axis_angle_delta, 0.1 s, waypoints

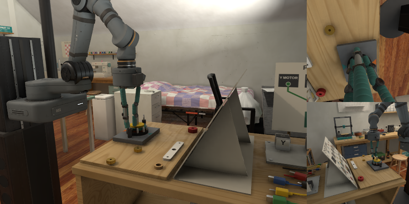R 479 -9 86, 0 0 -100, -82 -57 0, 23. Base. Camera 891 -716 330, -40 90 -20, 92 40 -2

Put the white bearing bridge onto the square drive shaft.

position: 0.6 -0.1 1.4; rotation: 0.18 0.97 0.16 0.2; gripper: 2.8
base: 0.1 0.0 0.0
